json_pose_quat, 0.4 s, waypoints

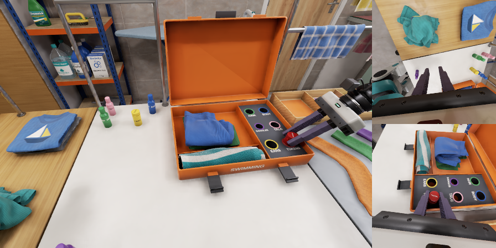R 508 -383 858, 9 61 -78, 99 -15 0, 31. L 353 355 1022, 14 -26 -96, 99 2 14, 31. Base. Head -5 42. Camera 153 -7 1268, 74 -7 -67, -9 -100 0
{"right": {"position": [0.508, -0.383, 0.858], "rotation": [0.216, -0.716, -0.616, -0.247], "gripper": 0.031}, "left": {"position": [0.353, 0.355, 1.022], "rotation": [0.143, 0.698, 0.701, -0.042], "gripper": 0.031}, "base": [0.000, 0.000, 0.000], "head": [-0.088, 0.734]}

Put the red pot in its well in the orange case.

{"right": {"position": [0.508, -0.383, 0.857], "gripper": 0.044}}
